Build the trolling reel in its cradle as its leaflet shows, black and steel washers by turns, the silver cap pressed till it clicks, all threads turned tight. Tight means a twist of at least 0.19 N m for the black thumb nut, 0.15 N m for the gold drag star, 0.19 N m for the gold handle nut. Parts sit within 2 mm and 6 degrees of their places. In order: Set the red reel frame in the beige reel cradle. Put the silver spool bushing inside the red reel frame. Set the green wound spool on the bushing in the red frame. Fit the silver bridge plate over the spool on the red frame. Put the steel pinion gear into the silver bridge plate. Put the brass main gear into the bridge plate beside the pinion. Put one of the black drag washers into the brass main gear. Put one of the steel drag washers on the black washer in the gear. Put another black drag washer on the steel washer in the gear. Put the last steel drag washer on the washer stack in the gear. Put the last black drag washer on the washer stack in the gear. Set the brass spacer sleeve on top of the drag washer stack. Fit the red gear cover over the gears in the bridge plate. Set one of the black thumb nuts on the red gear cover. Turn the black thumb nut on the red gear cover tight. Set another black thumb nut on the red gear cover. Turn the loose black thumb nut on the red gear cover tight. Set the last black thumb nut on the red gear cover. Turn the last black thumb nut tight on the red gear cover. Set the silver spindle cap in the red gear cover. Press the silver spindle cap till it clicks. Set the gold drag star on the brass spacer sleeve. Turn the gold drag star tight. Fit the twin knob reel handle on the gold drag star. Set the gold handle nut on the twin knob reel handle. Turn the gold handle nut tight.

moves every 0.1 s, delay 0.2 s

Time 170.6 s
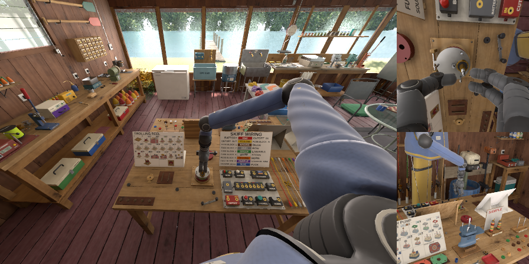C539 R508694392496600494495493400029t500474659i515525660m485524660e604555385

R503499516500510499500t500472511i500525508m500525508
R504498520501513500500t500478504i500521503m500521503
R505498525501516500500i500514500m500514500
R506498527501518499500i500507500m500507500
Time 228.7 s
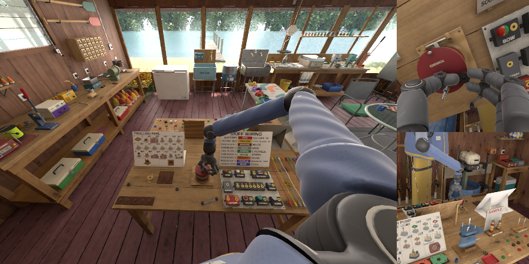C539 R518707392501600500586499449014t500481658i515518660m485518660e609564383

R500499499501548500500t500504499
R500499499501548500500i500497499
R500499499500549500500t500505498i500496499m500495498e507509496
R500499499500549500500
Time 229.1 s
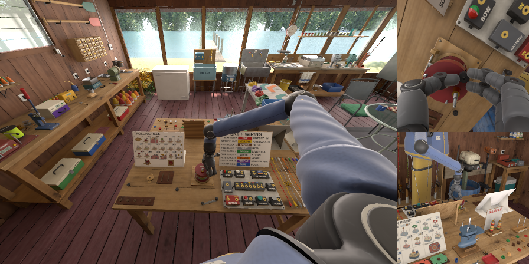C539 R518707393501600500535500406013t500482658i515517659m485517660e611568382

R500500499501548500500t500502499i500498499m500498499
R500500498501546500500t500499500i500500499m500500499e503509497
R500499499500521500500t500498500i500502500m500502500
R499499499500484500500t500497500i500504500m500503500
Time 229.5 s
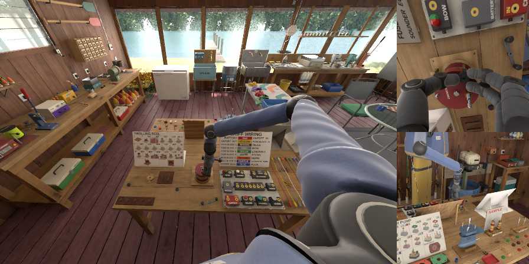C539 R519707393500600500467500406013t500482658i515517659m485517660e613572380

R499499499500459500500t500497500
R498499498500451500500i500502500m500502500e495493503
R498498499500451500500
R498498499500452500500t500499500
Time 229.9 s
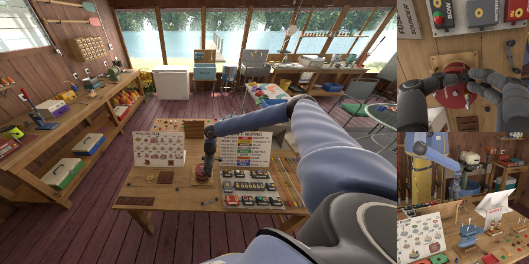C539 R519707392500600500491500400019t500479658i515520659m485520660e613572380

R499498498500452500500i500500501e495491503
R499498498500452500500t500502501i500499501m500499501
R499498498500452500500t500505500i500496500m500495500
R500499498500453500500t500505500i500495500e494491503
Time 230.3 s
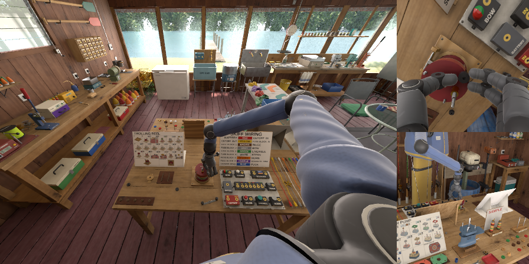C539 R518707392500600500557500418020t500478658i515521660m485521660e611568382

R499498498500466500500t500500499i500499500m500499500
R500498498500484500500t500501499i500499499m500498499
Rt500502499i500499499
R500499499t500503499i500498499m500497498
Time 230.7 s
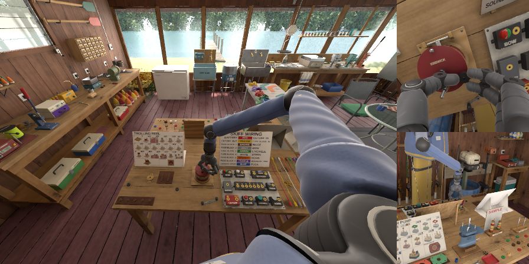C539 R518706392500600500592500461014t500481658i515517660m485518660e608563383

Rt500504498i500497499
R500499499500514499500t500505498m500496498
R500499499500533499500
R500499499501545500500t500506498i500496499m500495498
R500499499501549500500t500506497i500496498
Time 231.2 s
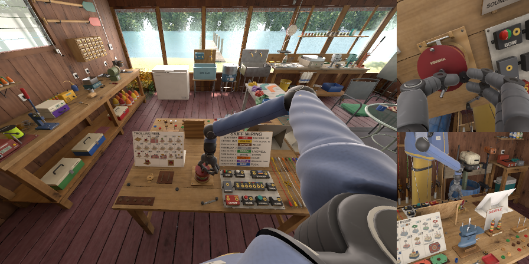C539 R518706392500600500590499456013t500482658i515517659m485517660e609563383

R501499499500549500500t500506497i500495498m500494497e504509497
R500500499500548500500t500507496
R500500499500548500500t500508496i500494497m500493497
R500499499500549500500
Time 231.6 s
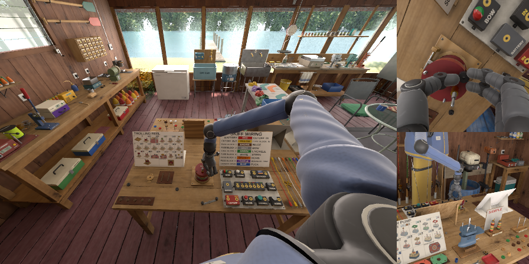C539 R518706392501600500543500410013t500482658i515517660m485517660e611568382

R500499499501549500500t500503499i500497499m500497499e506509496
R500500498501547500500t500499500i500501500m500501500
R500500499500520500500t500498500i500502500m500502500
R499499499500483500500t500496500i500504500m500504500e498498501
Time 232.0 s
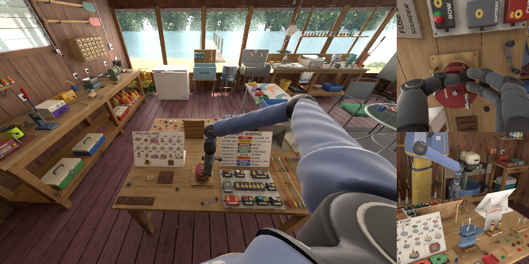C539 R519707393501600500474500403013t500482658i515517660m485517660e613572380

R498498499500459500500i500503500
R498498498500452500500
R498498498500451500500e495492503
R499498499500452500500
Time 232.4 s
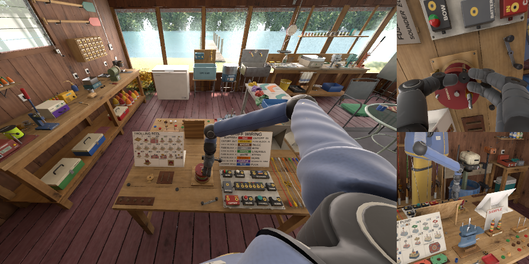C539 R519707393500600500482500402019t500479658i515520660m485520660e613571380

R499499499500452500500i500501500
R499499499500452500500t500503500i500499500m500498500e495491503
R499498498500452500500t500506501i500495501m500495500
R499498498500453500500t500505500i500495500m500495500
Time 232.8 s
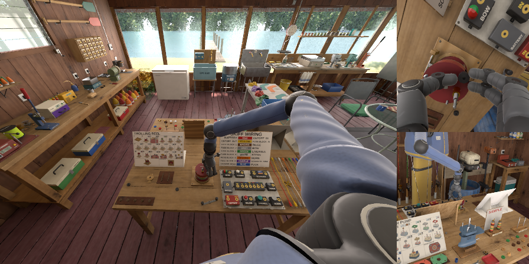C539 R518707393500600500550500413020t500478658i515520660m485521660e611568382

R499498498500480500500t500499500i500499500m500499500
R500499498500517500500t500501498i500499499m500497498e502502499
R500499499500541500500t500502498i500499498
R500499499500548500500t500504498i500497498m500496498
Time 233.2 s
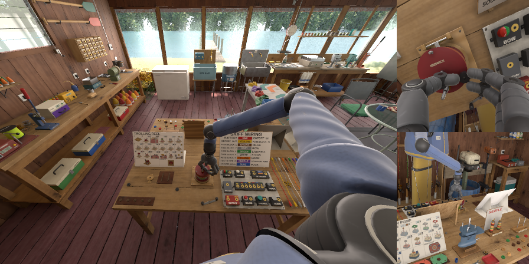C539 R518707392500600500588500453013t500482659i515517660m485518661e609565383

R500499499500549500500
R500499499501549500500t500505498m500495498e504509497
R500499499501548499500i500496498
R500499499500548500500
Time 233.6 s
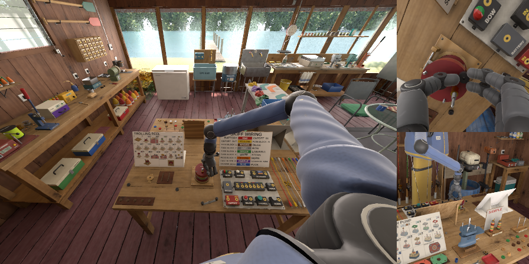C539 R518707392500600500543500410013t500482658i515517660m485518660e611569381

R500499499500548500500t500502499i500498499m500498499
R500499498500547500500t500499500i500501500m500500499e504508497
R499499499500521500500t500498500i500502500m500502500
R499499499500483500500t500497500i500504500m500503500
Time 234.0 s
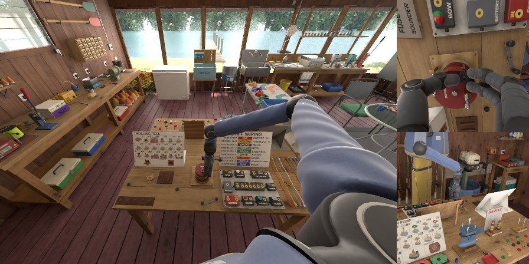C539 R519707393500600500475500403013t500482658i515517660m485518660e613572380

R499498499500459500500t500497500i500503500
R498498499500452500500e496491503
R498498499500452500500
R499498498500451500500t500499501
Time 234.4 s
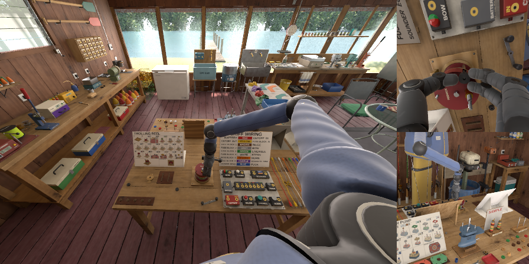C539 R519707392500600500482500402019t500479658i515520660m485521660e613572380

R499499498500451500500
R499498499500452500500t500502501i500499501m500498500e495492503
R499499498500452500500t500505500i500496500m500495500
R499498498500453500500t500505500i500495500m500495500e495490503
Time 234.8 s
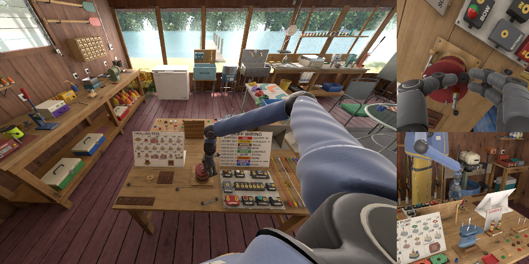C539 R518707392500600500550500413021t500478659i515520660m485521660e611568382

R499498498500480500500t500500499i500499500m500499500
R500498498500517500500t500502498i500499499m500499498
R501499499501541500500t500501498i500500499
R501499499501548500500t500503499i500498499m500498499e505508497
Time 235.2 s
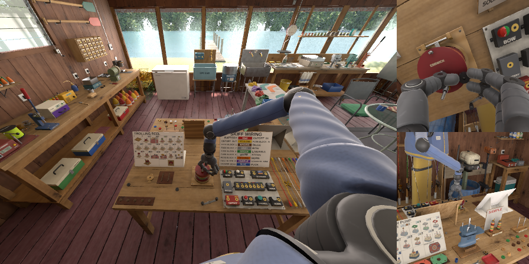C539 R518707392501600500588499453014t500481659i515517660m485518661e609565383

R500499499500548500500t500502500i500499500
R500499499500546500500t500499500i500502500m500501500
R499500498500521500500t500496501i500504501m500502501
R497502498500485500500i500505501m500503501
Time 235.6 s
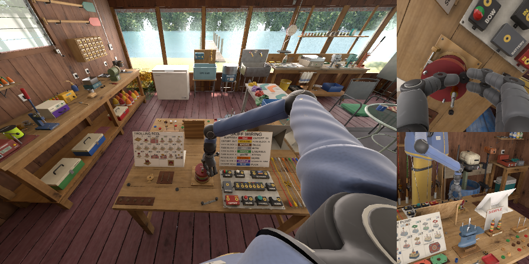C539 R518707392500600500543500410013t500482658i515516659m485518660e611568382

R496502498500461500500t500496501i500503501e493494504
R498500498500455500500t500502500i500499500m500498500
R500498498500455500500t500506500i500495500m500495500
R500498497500455500500m500494500
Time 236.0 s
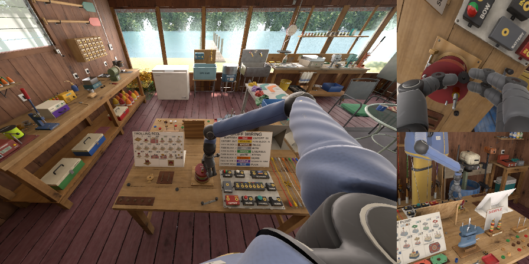C539 R518708392500600500549500413020t500478659i515521660m485520660e610568382

R499498497500467500500t500500499i500499500m500495500e497493502
Rt500503497i500497498m500497498
R500499498500497500500t500510493i500491495m500493495
Rt500513494i500490495m500493495
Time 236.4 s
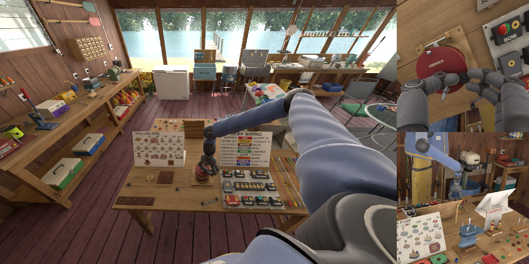C539 R518708392500600500589500455014t500480659i515518661m485516661e608565383

Ri500489495m500492496
hold
R500499498500502500500
R500499498500505500500i500488494
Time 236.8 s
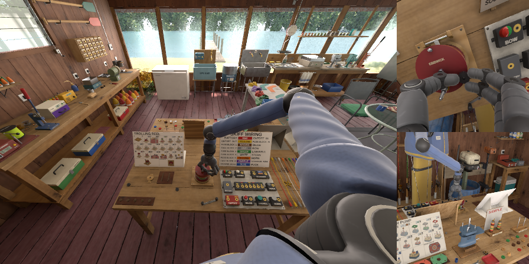C539 R518708392500600500590500457012t500482658i515518660m485515660e608565383

R500499499501509500500t500512494m500491495
R499499499501513500500t500513493i500486493m500490494
R499499499500515500500t500515491i500485492m500488493
R499499499500515500500t500516491i500484492
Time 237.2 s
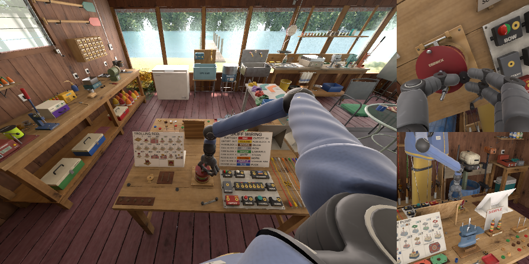C539 R518708392500600500587500451012t500482658i515518660m485515660e609565383

R499499499500515500500
R499499499500516500500
R500499499500516500500i500484491
R500499499500516500500e502502499
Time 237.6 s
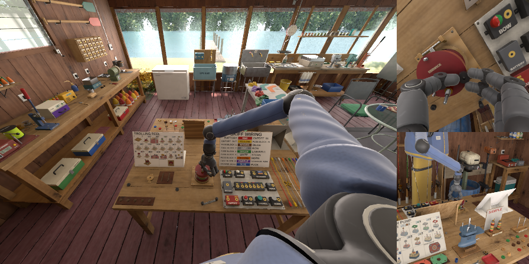C539 R518708392501600500575499434012t500482658i515518661m485515660e609567382

R500499499501516500500
R499499499501516500500
R499499499500516500500
R500499499500516500500
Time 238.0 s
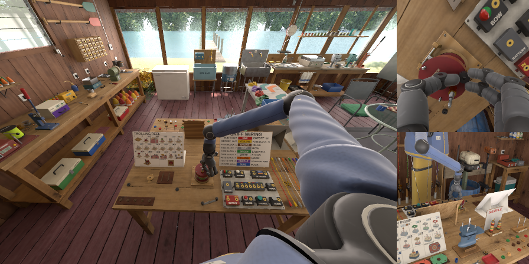C539 R518708392501600500558500419012t500482658i515518661m485515660e609568382

R499499499500513500500
R499499499500509500500
R499499499500506500500
R499499499501506500500
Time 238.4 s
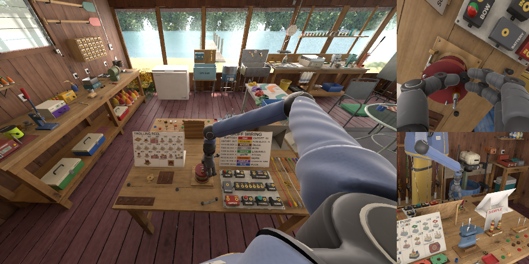C539 R518708392501600500540499408012t500482658i515518661m485515660e610569382

R499499499501506500500
R500499499500506500500
R500499499500506500500
R499499499500506500500
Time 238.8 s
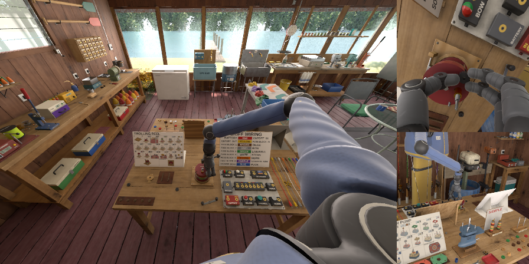C539 R518708392501600500532500405012t500482658i515518661m485515660e610570382

R499499499500505500500
R499499499500506500500
R500499499501506500500
R500499499501506500500e503500499
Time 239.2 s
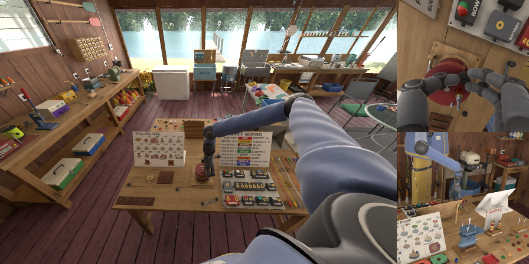C539 R518708392501600500525499403012t500482658i515518661m485515660e611570382

R500499499500506500500
R499499499500506500500
R499499499500506500500
R499499499500506500500
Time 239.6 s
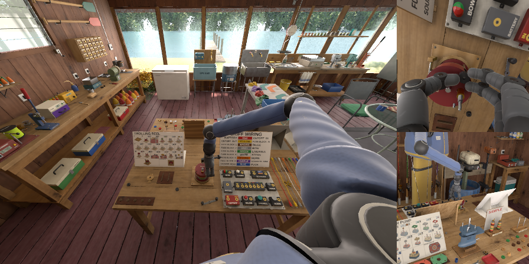C539 R518708392501600500518500402012t500482658i515518661m485515660e611570382

R499498499500500500500t500515492i500483490m500487492
hold
hold
hold
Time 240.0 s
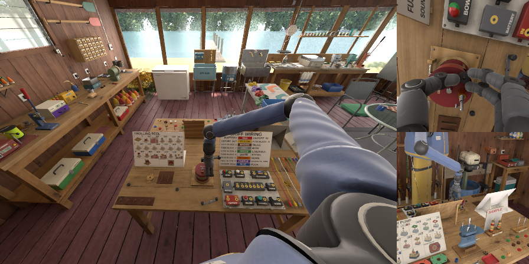C539 R518708392501600499513499401012t500482658i515518661m485515660e611571381

hold
R500499499501504500500t500514492
R500499499501507501500t500511495i500486492m500490495
R500499499500506501500t500512494i500485491m500489494
Rt500514492i500484490m500487492
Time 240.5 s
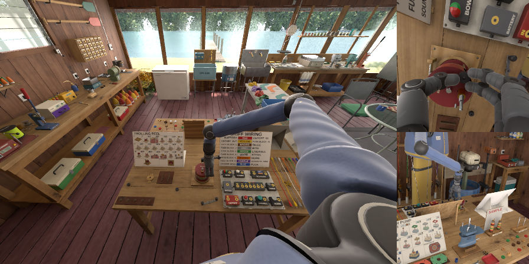C539 R518708392501600500512500401012t500482658i515518661m485515660e611571381

Rt500515492i500483490
hold
hold
R499499499501503500500
R499499499501505500500
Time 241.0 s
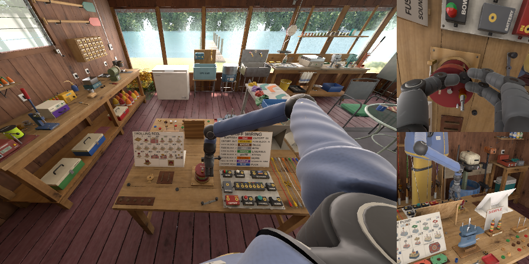C539 R518708393500600500508500400012t500482658i515518661m485516660e612571381

R499499499500504500500
hold
hold
Rt500511494i500487492m500490494
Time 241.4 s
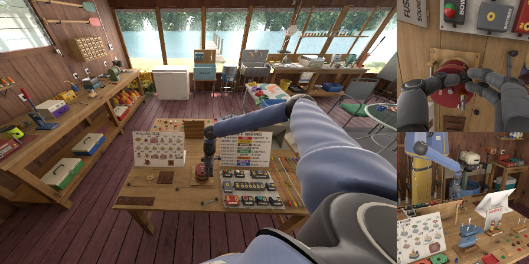C539 R518708393500600500504500400012t500482658i515518661m485516660e612571381

R500498499t500504498i500495497m500496498
Rt500499500i500501500m500501500
R499497499t500498500i500502500m500502500
R499496498t500496500i500503500m500504500
R499495498t500495500i500504500m500505500
R500490498m500505500
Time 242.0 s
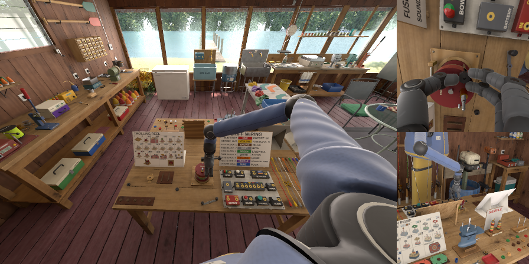C539 R518708393500600500503500400015t500481659i515519661m485517661e612571381

R498481498
R491465496i500500499e499483502
R480455492500499500500e492478506
R461462485500496500500e474484513
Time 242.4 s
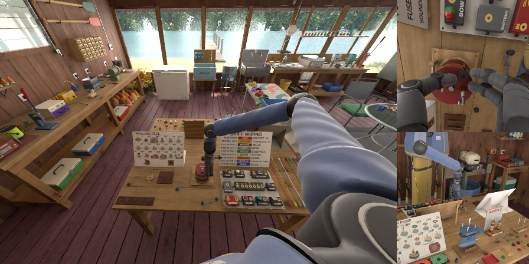C539 R518704392500600500503500400024t500476658i515523661m485522661e613569380

R445481479500493499500e452497520
R435509476500490499500e438513522
R433531475500488499500e431524520
R433545473499488500500e429535514
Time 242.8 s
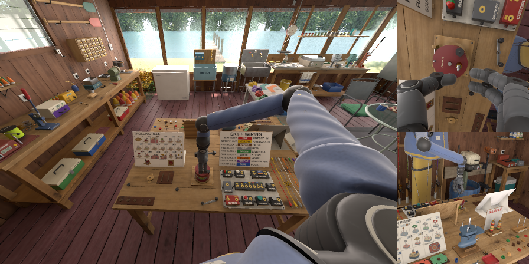C539 R503690387500600501508501400024t500476658i515522660m485523661e602563386

R435549474500489501500e430539508
R442549476500492501500e437538503
R451546479501494501500e446536499
R469533486
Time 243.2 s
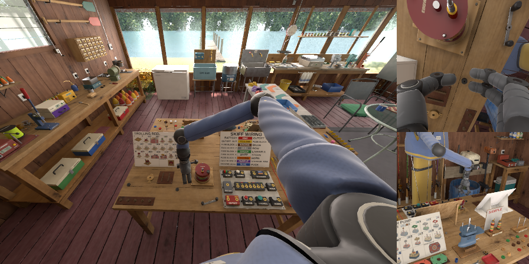C539 R477707377501600500524499403024t500476659i515522660m485523661e572576391

R486519493
R497507498
R500502499
hold
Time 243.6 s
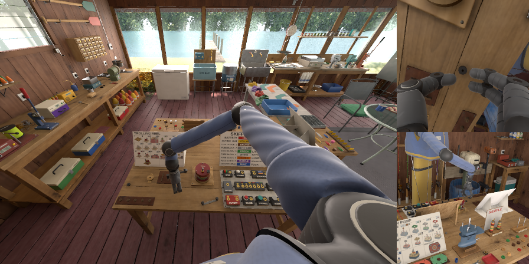C539 R463721371501600500530500405024t500476659i515522660m485523661e556586391

hold
hold
R500506500
R501513500
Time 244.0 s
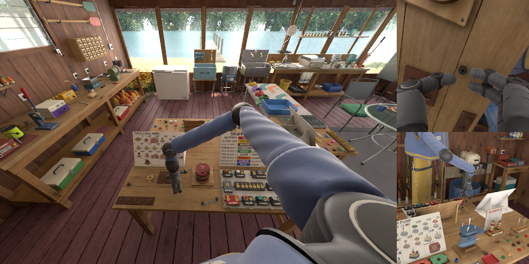C539 R463722371500600500530500404024t500476659i515522660m485523661e556587391

R501519500
R500519500500500500500
R500517500
R500511499t500505500i500496500m500495499
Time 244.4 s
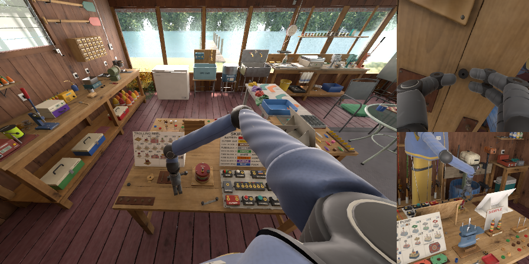C539 R463728372500600500530500404024t500476659i515522660m485523661e556590390

R499505499t500506500i500495500m500494499
R499502498i500495500
Rt500503500i500495500m500495500
Rt500498500i500501500m500499500
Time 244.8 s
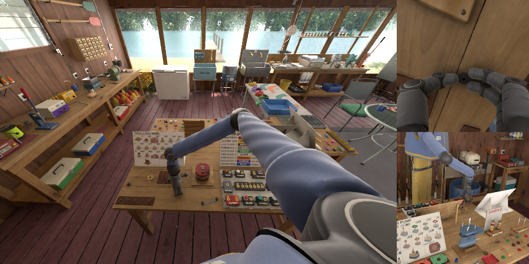C539 R463733372500600500530500404016t500480658i515519660m485518660e555593389

Rt500504497i500496498m500495498
Rt500511493i500492495m500490494
Rt500513493i500490495m500489494
Rt500510495i500494497m500490495
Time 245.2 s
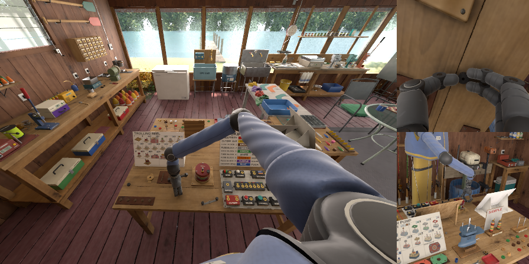C539 R463733372500600500530500404013t500481658i515515659m485517660e555594389

R500498499t500511495i500492497m500489495
R500493499
R500484499m500488494
R501469500e505479505
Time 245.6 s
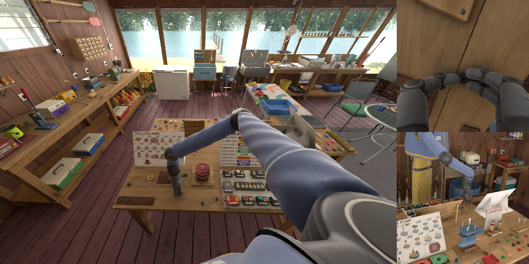C539 R463733372500600500530500404012t500482658i515515659m485518661e555594389

R506456504500499500500
R519448512500497499500t500510495i500493496m500489494
R533447520500495499500t500511494i500492495m500488493
R545446527499493500500t500512493i500491495m500487493
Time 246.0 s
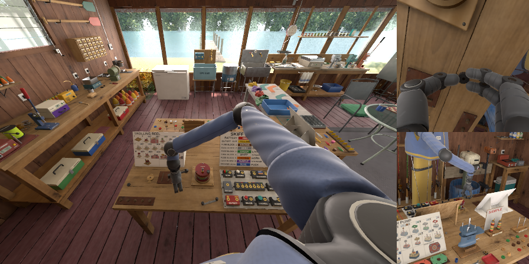C539 R465720373499600500531501405012t500482658i515515659m485518661e558586391

R552449531499492500500e557458497
R552460531500492499500
R547474528500492499500
R533491520
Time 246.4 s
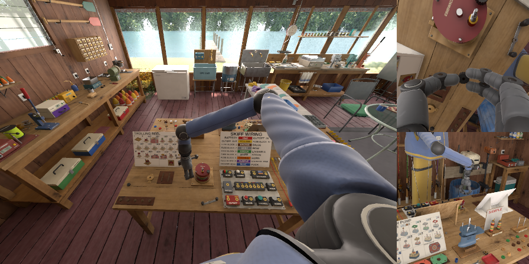C539 R484698385499600500540501408012t500482658i515514659m485518661e578569391

R518503511499497499500
R506508504500499499500
R501507501t500508496i500494497m500489494
R500505498m500490494
